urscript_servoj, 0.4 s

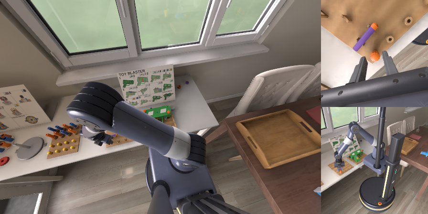R joints -65 55 85 0 39 95, 263 433 795, 1 1 -100, -50 -86 -1, 36. Torso joints 507. Base. Head -13 58. Camera 7 140 1518, 52 -12 -85, -23 -97 0
servoj([-1.1328, 0.9608, 1.4817, -0.0043, 0.6869, 1.6631])
rq_move(172)
set_torso([0.507])
set_base([0.000, 0.000, 0.0000])
set_head([-0.2284, 1.0116])

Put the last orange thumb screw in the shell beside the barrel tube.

servoj([-1.1389, 0.9844, 1.4797, -0.0021, 0.6657, 1.6677])
set_base([0.000, 0.000, 0.0001])
